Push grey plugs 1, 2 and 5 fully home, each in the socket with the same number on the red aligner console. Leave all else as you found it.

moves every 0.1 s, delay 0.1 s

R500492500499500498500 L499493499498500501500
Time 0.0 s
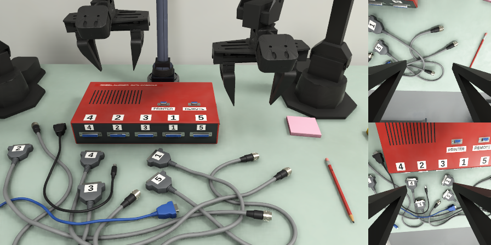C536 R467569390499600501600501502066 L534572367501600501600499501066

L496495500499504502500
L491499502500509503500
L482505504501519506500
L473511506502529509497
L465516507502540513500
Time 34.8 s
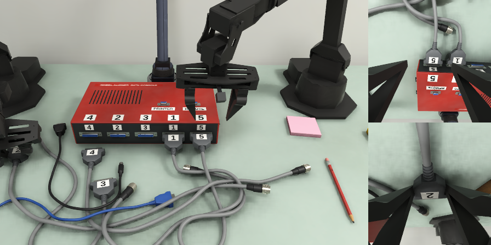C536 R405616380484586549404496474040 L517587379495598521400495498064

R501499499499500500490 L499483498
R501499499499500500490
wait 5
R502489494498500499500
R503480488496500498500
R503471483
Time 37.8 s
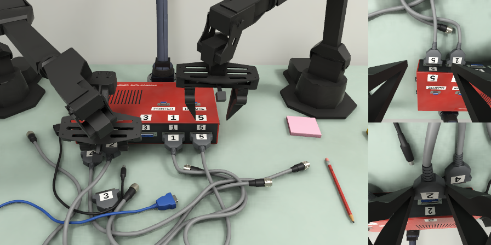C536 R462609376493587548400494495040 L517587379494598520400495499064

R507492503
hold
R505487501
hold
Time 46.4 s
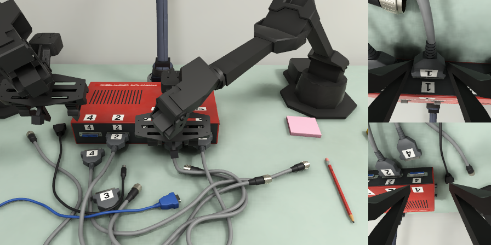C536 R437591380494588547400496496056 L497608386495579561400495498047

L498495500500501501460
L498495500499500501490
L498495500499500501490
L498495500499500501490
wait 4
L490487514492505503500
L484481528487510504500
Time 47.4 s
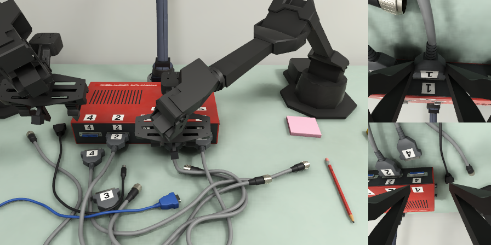C536 R437591380494588547400496496056 L497609386496578562400496498040

L479480543488514504500
L475480556494517504500
L475480558499517504500
L475480555
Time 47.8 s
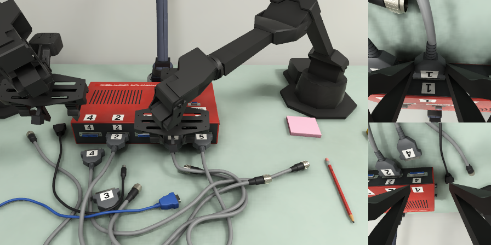C536 R437591380494588547400496496056 L497608386498585553400497500040

L481481540500512505500
L488483521498507505500
L496484501497502505500
L502485486496498505500
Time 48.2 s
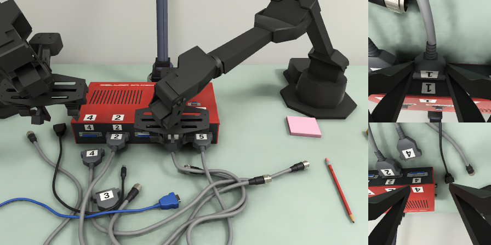C536 R437591380494588547400496496056 L497608386498585552400497501040

L501485489496499504500
L499485496497501504500
L498485497
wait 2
L498485497497501504516
hold
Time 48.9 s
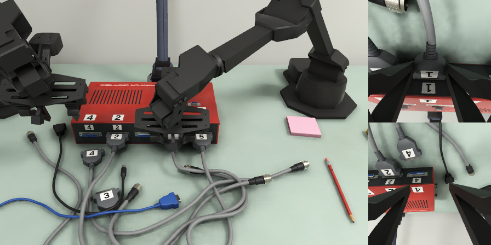C536 R437591380494588547400496496056 L497608386497586552400496500040

hold
hold
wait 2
L498478495
L498471493498500504503
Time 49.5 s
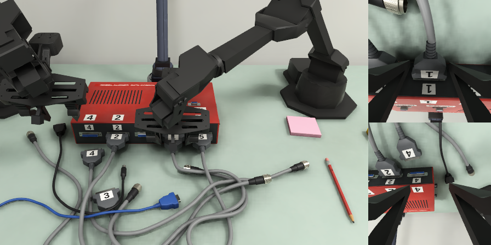C536 R437591380494588547400496496056 L497609386497586551400496501056

L499462490
L500454487499499503505
L500447486
L500444486499499502500
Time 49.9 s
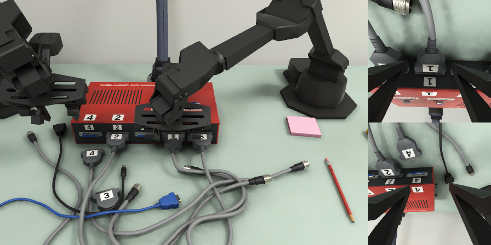C536 R437591380494588547400496496056 L497604384497585552400496501064

L500450488
L500462491
L500476494
hold
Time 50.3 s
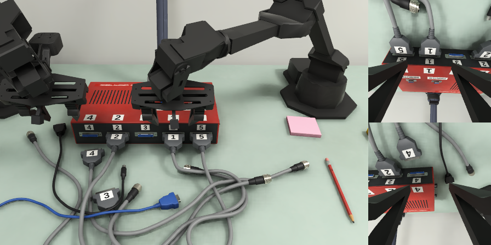C536 R437591380494588547400496496056 L498590380497585552400496500064

L499489498
hold
hold
hold
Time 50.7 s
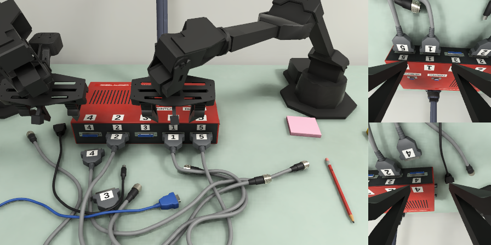C536 R437591380494588547400496496056 L498588380497585552400496501064

hold
hold
hold
hold
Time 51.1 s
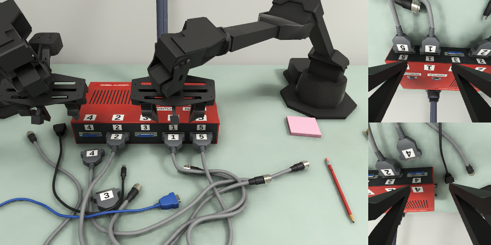C536 R437591380494588547400496496056 L498588380497585552400496501064

hold
hold
hold
hold
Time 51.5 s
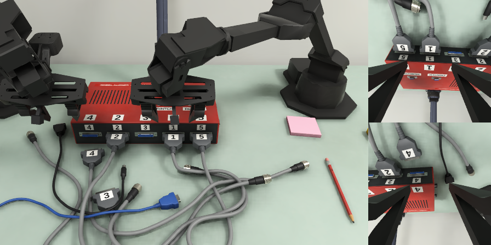C536 R437591380494588547400496496056 L498588380497585552400496501064

done
